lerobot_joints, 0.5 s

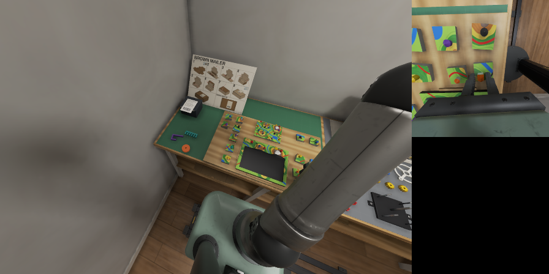R joints 8 30 -27 136 38 21 19, 335 -185 40, 0 0 -100, -100 -6 0, 24. Torso joints 526. Base. Camera -2 176 724, 51 20 -84, 37 -93 0
{"j1.pos": 7.8, "j2.pos": 30.1, "j3.pos": -27.0, "j4.pos": 135.7, "j5.pos": 38.3, "j6.pos": 21.4, "j7.pos": 18.8, "grip.pos": 21, "t1.pos": 525.7, "forward.pos": 0.0, "left.pos": 0.0, "turn_left.pos": 0.0}

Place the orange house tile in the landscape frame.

{"j1.pos": 7.7, "j2.pos": 29.9, "j3.pos": -27.1, "j4.pos": 135.8, "j5.pos": 38.1, "j6.pos": 21.5, "j7.pos": 18.8, "grip.pos": 0, "t1.pos": 525.7, "forward.pos": 0.0, "left.pos": -0.2, "turn_left.pos": 0.0}
